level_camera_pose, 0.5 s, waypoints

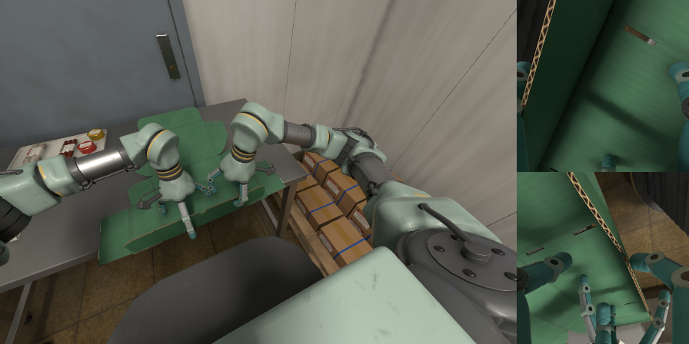R -86 455 330, -31 95 -5, -43 -19 -88, 71, tips 0 -45 147, 36 19 146, -38 23 147. L -212 505 285, 7 98 -19, -99 9 10, 142, tips 0 83 146, 72 -42 146, -80 -36 144. Base. Camera 528, 0 75 67, 100 0 0
R478614332469595495457481412071t500500500i500500500m500500500 L447626321507598481401509510142t500500500i500500500m500500500 B500500500

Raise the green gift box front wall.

R494617335469595494416470455073i501502500 L447629321506599487401507510139t500501500i498502501m504503502
